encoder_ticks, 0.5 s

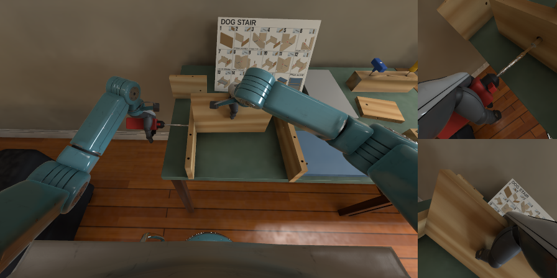R joints 63 24 -66 103 24 -87 65, 541 -71 938, 6 2 -100, 100 1 6, 11, tips 15 23 124, 21 49 125, 4 50 125. L joints 42 20 -26 79 29 -97 23, 505 230 825, -50 -3 -87, -87 -3 50, 0, tips 19 -23 125, 20 -40 107, 6 -31 88. Torso joints 323. Base. Camera 134 1 1367, 56 1 -83, 2 -100 0
2760,2320,1295,3224,2324,1062,2792,11,15,23,124,21,49,125,4,50,125,2522,2275,1750,2952,2377,940,2307,0,19,-23,125,20,-40,107,6,-31,88,323,0,0,2048

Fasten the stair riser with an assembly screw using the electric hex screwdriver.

2762,2317,1300,3223,2333,1060,2792,0,20,66,104,18,22,109,6,30,111,2591,2242,1739,2833,2408,869,2278,0,22,-44,123,20,-33,103,6,-24,72,324,0,0,2048
